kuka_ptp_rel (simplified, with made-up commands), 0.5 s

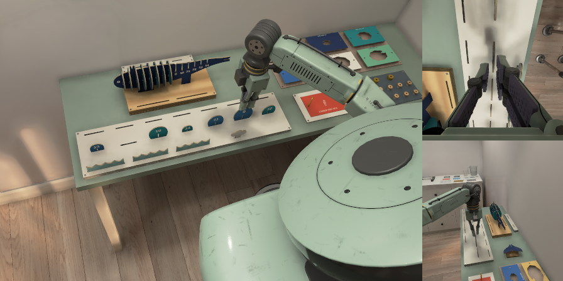R joints 75 102 -78 114 105 -96 -51, 640 -124 89, 0 0 -100, -100 -3 0, 12. Torso joints 556. Base. Camera 48 266 971, 47 -24 -85, -31 -94 9

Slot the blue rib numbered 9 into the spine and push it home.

PTP_REL {A1 0.64, A2 -1.18, A3 -1.69, A4 1.30, A5 -1.82, A6 1.45, A7 1.58}
